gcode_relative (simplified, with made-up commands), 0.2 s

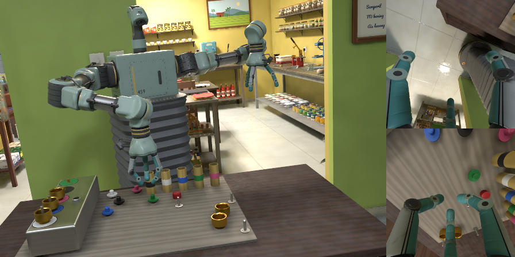R 552 -200 131, 0 0 -100, -19 98 0, 31, tips 0 -24 146, 20 11 147, -20 11 147. L 304 440 338, 0 -1 -100, 53 -85 0, 142, tips 0 82 147, 71 -41 147, -71 -41 147. Base. Camera 1654 -521 561, -88 41 -23, 44 89 -10

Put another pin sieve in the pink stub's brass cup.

T1 G91 G1 X5.3 Y42.7 Z-16.3 A-0.3 B0.1 C2.2 S30.8
T2 G91 G1 X-0.1 Y0.3 Z-0.1
